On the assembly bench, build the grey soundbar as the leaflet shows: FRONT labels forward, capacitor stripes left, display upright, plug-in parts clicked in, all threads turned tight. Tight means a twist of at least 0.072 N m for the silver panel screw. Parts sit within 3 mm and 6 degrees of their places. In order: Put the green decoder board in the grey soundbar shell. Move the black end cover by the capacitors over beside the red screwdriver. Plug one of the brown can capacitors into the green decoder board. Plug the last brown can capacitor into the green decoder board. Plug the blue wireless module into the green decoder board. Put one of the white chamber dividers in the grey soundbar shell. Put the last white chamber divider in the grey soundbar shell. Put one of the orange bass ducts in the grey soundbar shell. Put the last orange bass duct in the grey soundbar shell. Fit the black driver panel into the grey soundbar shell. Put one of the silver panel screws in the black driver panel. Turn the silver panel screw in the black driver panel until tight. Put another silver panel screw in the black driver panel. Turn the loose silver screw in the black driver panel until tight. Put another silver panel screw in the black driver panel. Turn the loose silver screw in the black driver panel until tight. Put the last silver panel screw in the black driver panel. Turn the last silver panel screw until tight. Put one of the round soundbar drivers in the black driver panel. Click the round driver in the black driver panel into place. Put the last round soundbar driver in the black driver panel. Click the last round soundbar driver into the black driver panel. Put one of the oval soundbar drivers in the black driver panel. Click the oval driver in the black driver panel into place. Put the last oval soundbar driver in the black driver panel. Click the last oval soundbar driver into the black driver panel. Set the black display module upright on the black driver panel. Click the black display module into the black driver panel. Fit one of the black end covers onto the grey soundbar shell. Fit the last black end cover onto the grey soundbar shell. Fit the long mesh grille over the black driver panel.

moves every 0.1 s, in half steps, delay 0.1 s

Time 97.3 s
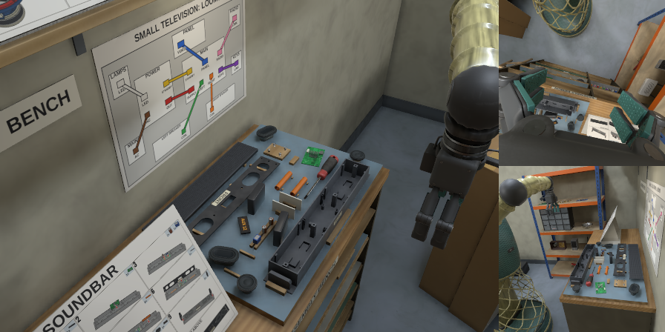C539 R576637388499600500444499417112e628583496

hold
B502500505
B508500517
B516500534
R495502497 B523501549
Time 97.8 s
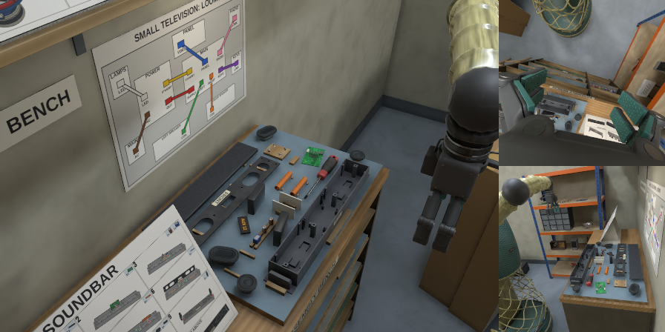C539 R574636383499600499449499414112e619583494

B528502560
B531502566
R500500498 B532502567
B531502564
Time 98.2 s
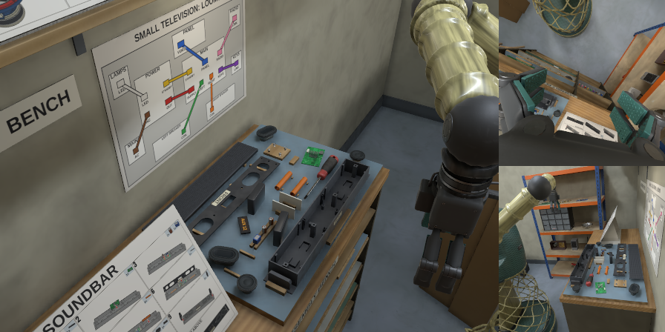C539 R566637362499600499466499406112e590583480

B528501557
B522501544
B514501530
R504498502 B506500514
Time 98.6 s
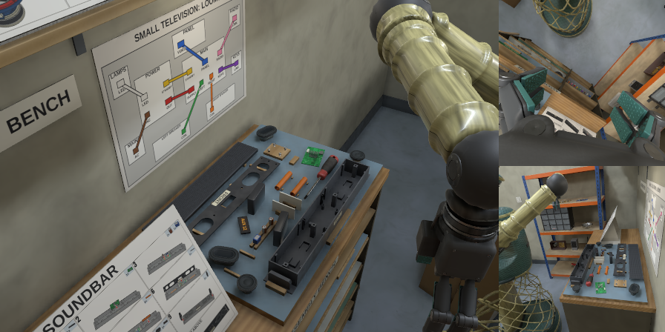C539 R562637347500600500479500402112e571583467

R502498504
hold
hold
R500502498
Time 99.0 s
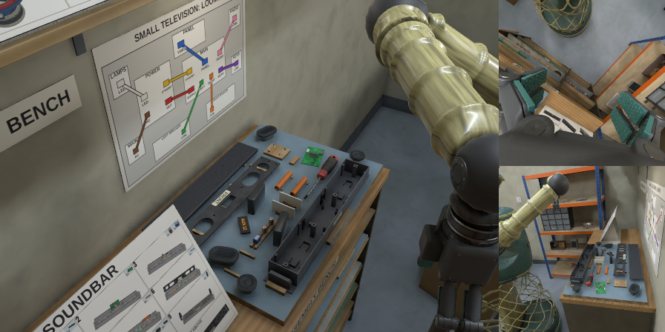C539 R562637347500600499480499402112e570583467

hold
hold
hold
hold
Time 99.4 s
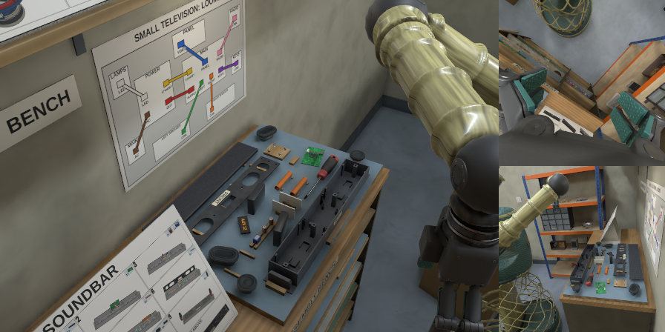C539 R563637347500600499480499402112e570583467

E498500
E481496
E452490
E421483
E400478
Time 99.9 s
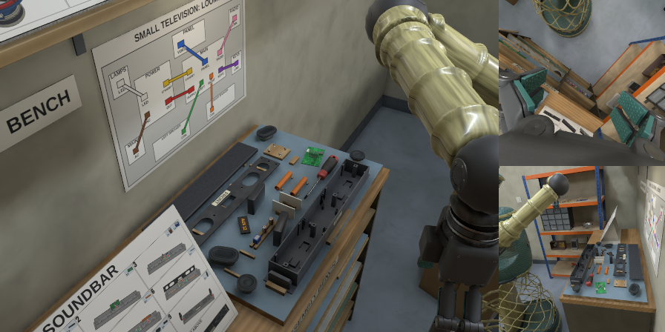C539 R563637347500600499480499402112e570583467

E398478
E417482
E450489
hold
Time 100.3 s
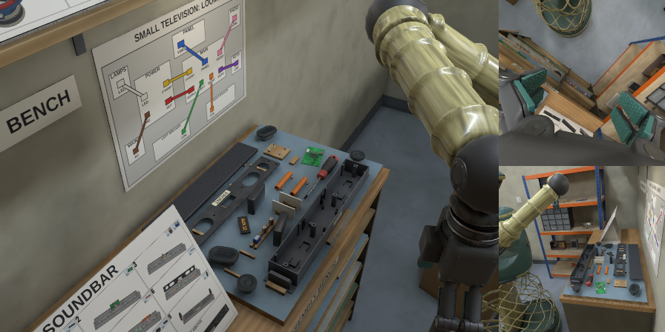C539 R563637347500600499480499402112e570583467

hold
hold
hold
hold
hold
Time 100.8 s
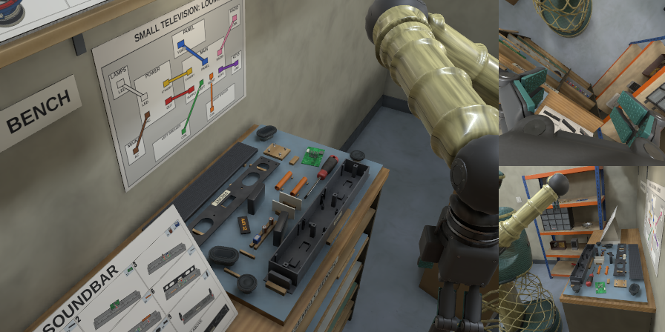C539 R563637347500600499480499402112e570583467

R499508523
R495516550500502500496
R493524579
R492528595500502500495
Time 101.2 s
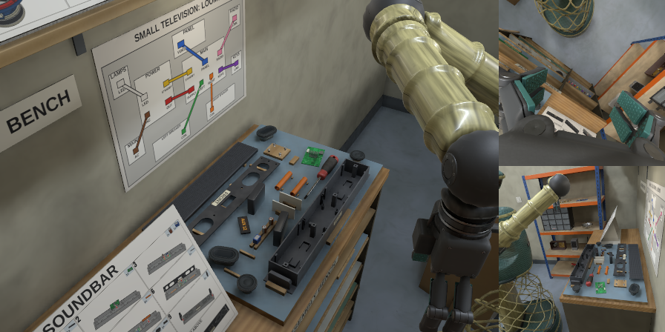C539 R562640357499600499479499402108e570585477

R491532601500502500500
R491532601502504499500
R491532601502504499497
R491532601502502499495
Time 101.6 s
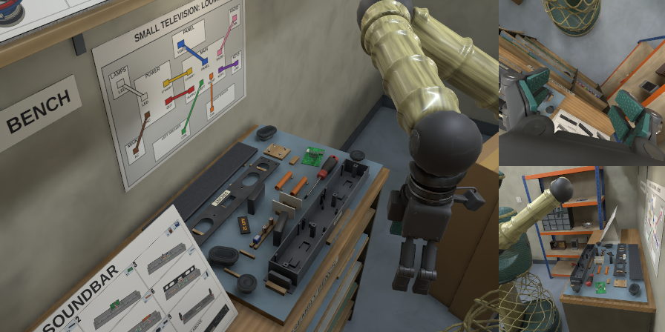C539 R560647378499600499477499403103e573590498

R492532602502502499500
R491532601
R493532600500504500500
R491532601502504499495
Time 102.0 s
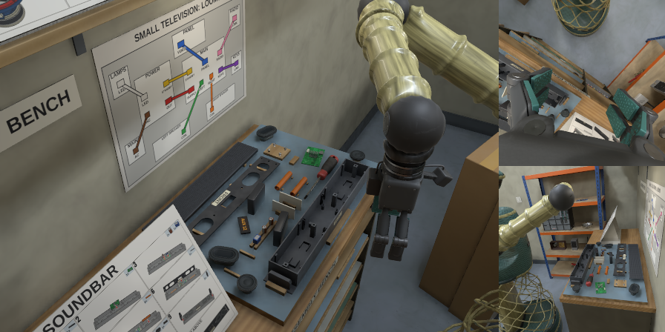C539 R558654400499600499475499403101e580597519

R491532601
R491532601502502499500
R491534601500504500500e549542585
R493532600500504500495e551544582
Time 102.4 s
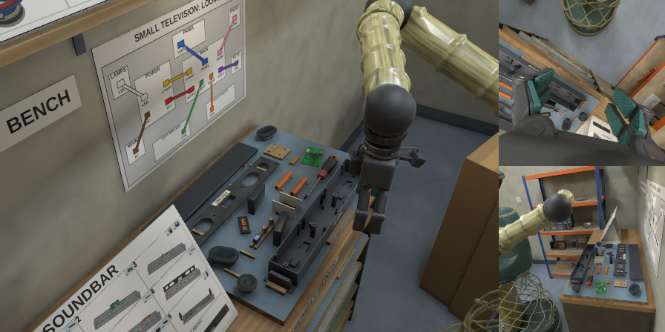C539 R556663425500600499472499404093e590605538

R491534601e555540577
R492534598502502499500e557538571
R492534598
R490534599503504501495
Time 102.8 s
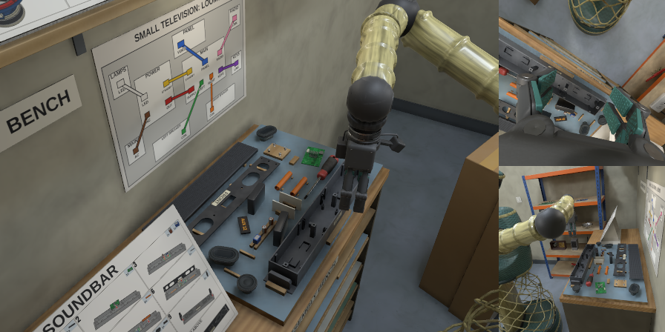C539 R554669444500600499471499404091e602614555

R491534601
R493534600500502500500
R492536598500502500500e568542554
R491538601502504499496e564542547
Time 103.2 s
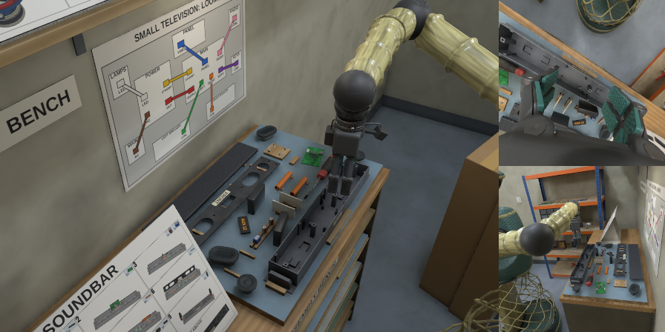C539 R553677466500600499469499405086e617622568

R490536599e565538544
R491534596501502502497
R491536596501504502500
R490536599
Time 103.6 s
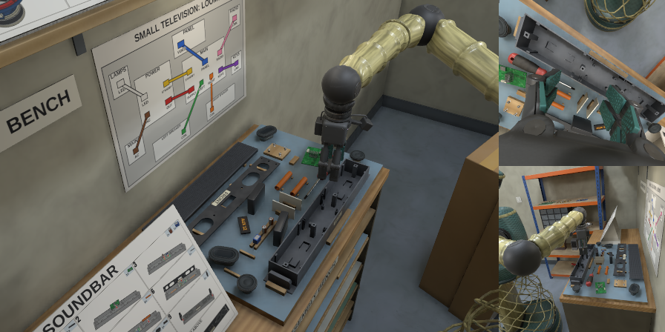C539 R551685488500600499467499406079e632629576

R490536599502502499500
R492536598502504499496e556532524
R492536598
R490536599501502502497
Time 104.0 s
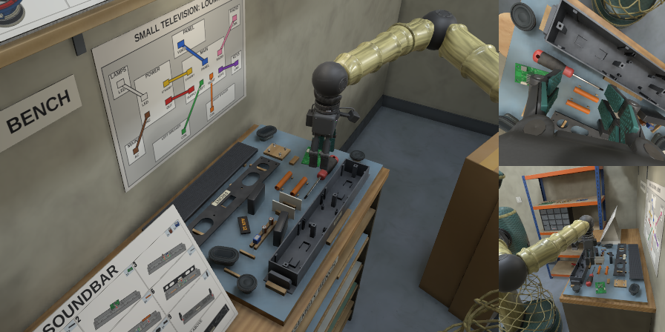C539 R549693510501600499465500406075e644636582

R490534599501502502500
R492536595503504501500
R492530582
R493524567500502500500
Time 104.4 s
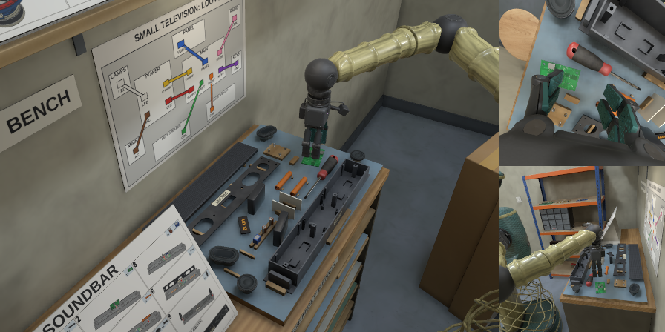C539 R547701532500600500463500407072e654639585

R495516546
R497508524
R499502510
R499500503
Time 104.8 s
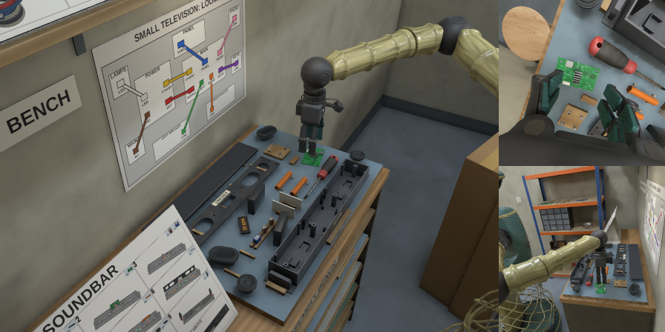C539 R547703537500600499463499407072e656640585

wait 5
R499498498
hold
hold
hold
R508512502503500501470
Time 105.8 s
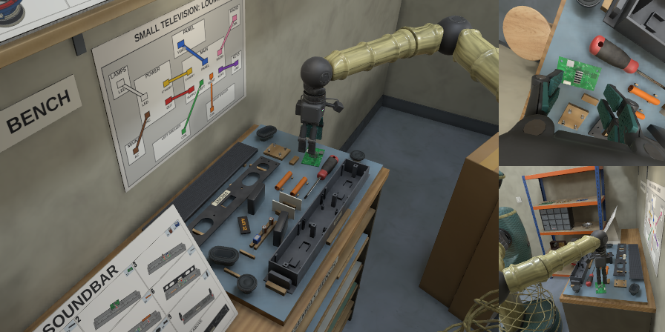C539 R546703537500600500463500407072e656640585

R516526505503498501460
R518532504503496501460
R513530502
R507526501e503516501
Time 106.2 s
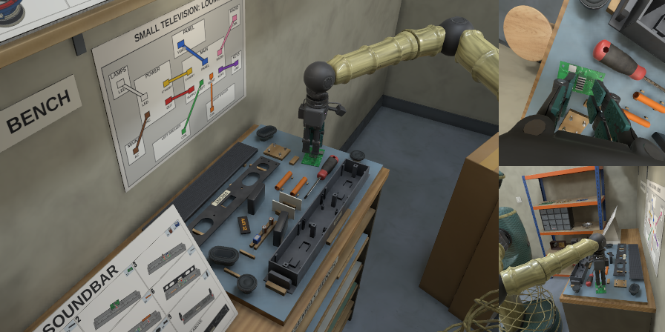C539 R549709538500600501464501407027e659642586

R502520499
R502512499
hold
hold
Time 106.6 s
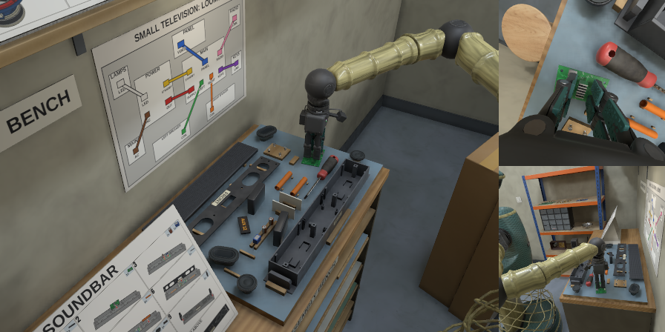C539 R550713539500600502465501407027e659644586

R499498498502500499481
hold
R499498498500500500500
hold
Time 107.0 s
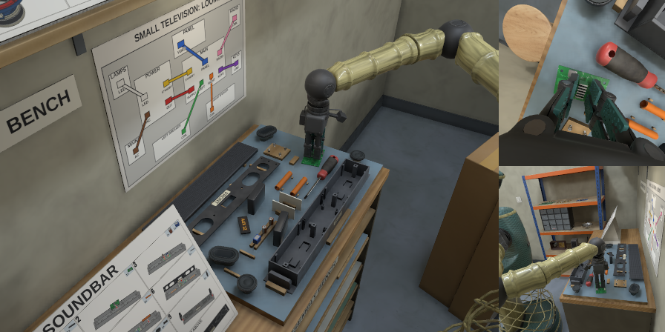C539 R550713538500600502465502407013e659644586

hold
hold
R500478500
R499456498
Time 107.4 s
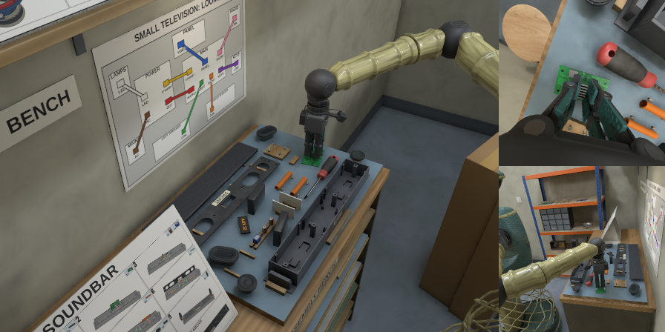C539 R550709539500600502464502407013e659643586

R500444496
R501444488
R500454466500502500500
R500466441500506500500
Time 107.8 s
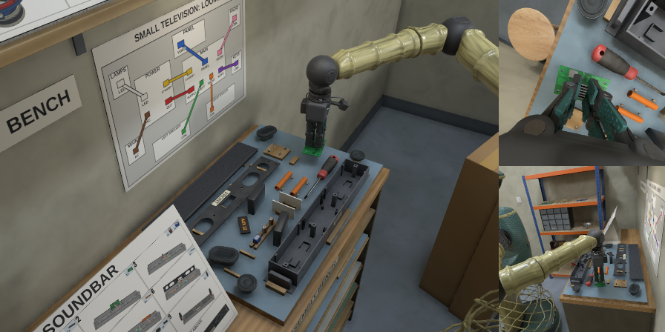C539 R550700536499600502464501407013e658640586

R500480416499506498500
R499490402499508498500
R499494398500508500500e441492484
R499496398500508500500
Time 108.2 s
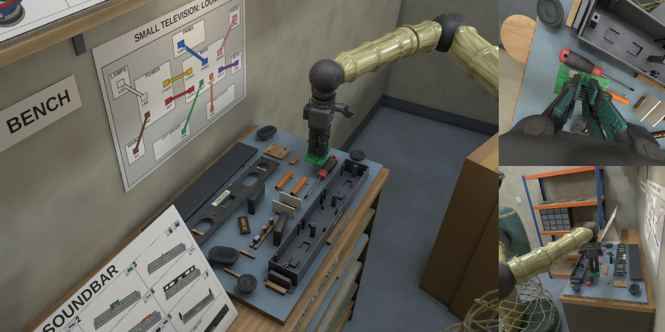C539 R549697516500600502459502409013e648637583

R501498397497508499500
R501498397497508499500
R499500398497508499500
R498502396498508501500e430492472
